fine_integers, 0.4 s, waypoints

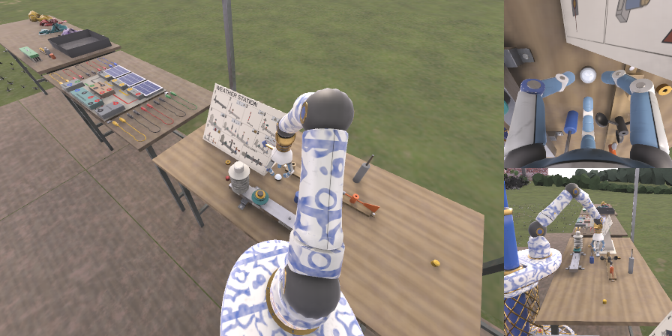R 531 -125 53, 0 0 -100, 11 -99 0, 47, tips 0 -31 146, 28 16 146, -27 16 146. Base. Head -14 50. Camera 14 132 755, 62 -16 -77, -25 -97 0
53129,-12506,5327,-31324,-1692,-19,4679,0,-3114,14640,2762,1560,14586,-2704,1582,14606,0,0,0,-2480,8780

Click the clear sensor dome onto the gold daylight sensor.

53167,-12509,1718,-31330,-1689,-41,4680,0,-3116,14673,2734,1594,14634,-2692,1616,14636,-1,1,0,-2454,8786
